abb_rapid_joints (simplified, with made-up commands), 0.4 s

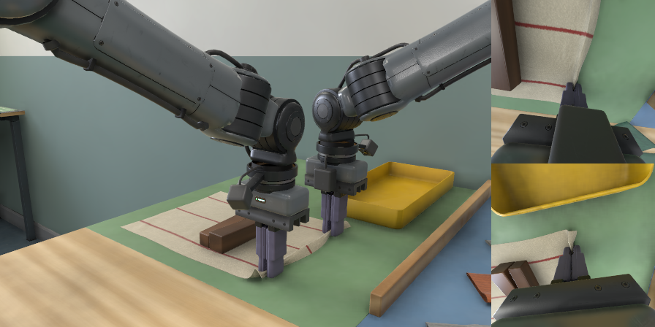R joints -34 6 -28 98 24 -62 -103, 150 -128 13, 0 0 -100, -95 -31 0, 6. L joints -8 25 -74 95 4 -69 0, 89 47 13, 1 0 -100, -95 -31 -1, 4. Torso joints 658. Base. Camera -384 374 315, 83 -50 -25, -52 -85 -1
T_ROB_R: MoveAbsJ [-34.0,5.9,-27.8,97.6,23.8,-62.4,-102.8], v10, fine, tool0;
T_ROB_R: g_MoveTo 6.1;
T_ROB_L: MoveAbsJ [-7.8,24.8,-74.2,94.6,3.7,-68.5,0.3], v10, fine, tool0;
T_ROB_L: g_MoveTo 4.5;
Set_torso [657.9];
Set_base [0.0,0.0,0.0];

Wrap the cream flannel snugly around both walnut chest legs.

T_ROB_R: MoveAbsJ [-30.0,11.6,-35.7,105.2,32.5,-75.9,-103.1], v150, fine, tool0;
T_ROB_R: g_MoveTo 4.6;
T_ROB_L: MoveAbsJ [-16.0,24.8,-59.6,104.6,-7.3,-75.7,-1.8], v150, fine, tool0;
T_ROB_L: g_MoveTo 0.0;
